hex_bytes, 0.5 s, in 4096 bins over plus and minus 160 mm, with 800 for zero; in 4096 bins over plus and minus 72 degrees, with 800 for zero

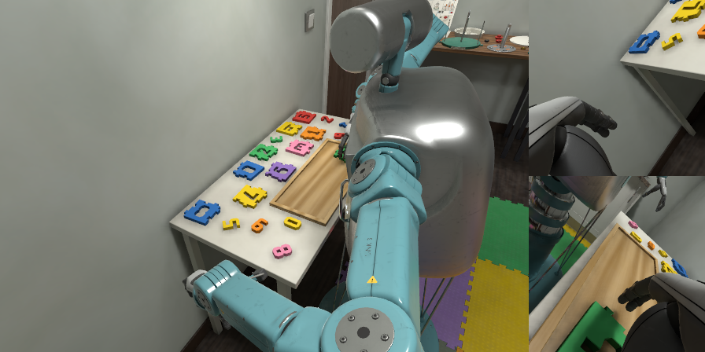R 298 725 1094, -3 100 -2, -66 -3 -75, 96, tips 15 -15 122, 21 108 122, 4 109 123. L -166 662 400, 0 100 0, 69 0 -72, 96, tips 15 12 123, 21 -106 124, 4 -106 125. Base. Camera 766, -4 61 79, 100 7 0

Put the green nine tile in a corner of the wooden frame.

7F98208627F680781B000800800800800800800800800800800800800800800800000800800800800800800800800800800800800
